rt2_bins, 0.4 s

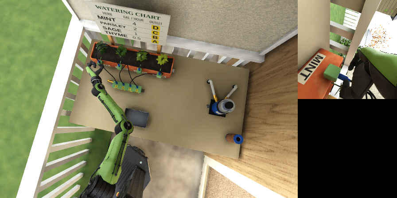R 585 -675 134, 24 -92 -30, 96 26 -2, 16, tips 17 25 106, 17 69 107, 6 44 73, -10 40 65. Base. Camera 49 -531 1234, 10 -12 -99, -82 -58 -1

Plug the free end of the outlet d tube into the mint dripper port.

0 111 184 154 128 134 133 211 128 128 128 128 128 128 128 128 128 128 128 128 128 128 128
